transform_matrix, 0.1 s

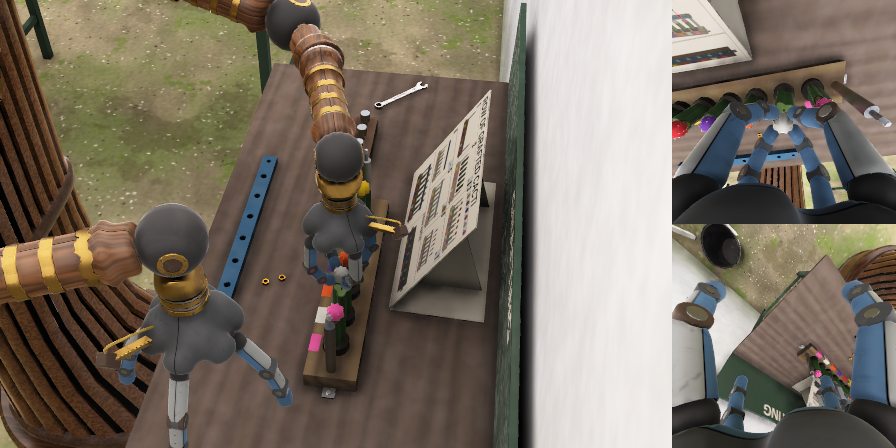R 558 -594 380, 0 0 -100, 0 100 0, 195, tips 0 -110 179, 109 0 179, 0 109 179, -109 0 179. L 673 -181 168, 0 0 -100, 58 -82 0, 25, tips 0 21 180, 23 0 179, 0 -24 179, -22 0 179. Base. Camera 858 -1196 1328, -13 69 -71, 99 17 -2
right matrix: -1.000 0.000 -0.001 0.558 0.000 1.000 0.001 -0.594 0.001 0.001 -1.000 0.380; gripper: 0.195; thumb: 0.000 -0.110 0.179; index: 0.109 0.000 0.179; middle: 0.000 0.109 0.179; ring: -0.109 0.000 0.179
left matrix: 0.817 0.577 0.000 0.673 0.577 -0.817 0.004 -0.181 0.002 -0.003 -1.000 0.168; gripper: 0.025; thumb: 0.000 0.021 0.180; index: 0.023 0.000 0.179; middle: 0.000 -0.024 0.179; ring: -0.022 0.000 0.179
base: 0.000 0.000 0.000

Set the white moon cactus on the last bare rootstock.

right matrix: -1.000 0.000 0.000 0.558 0.000 1.000 0.001 -0.594 0.000 0.001 -1.000 0.380
left matrix: 0.817 0.576 0.000 0.672 0.576 -0.817 0.004 -0.181 0.002 -0.003 -1.000 0.158; gripper: 0.010; thumb: 0.000 0.015 0.177; index: 0.015 0.000 0.176; middle: 0.000 -0.014 0.175; ring: -0.015 0.000 0.176
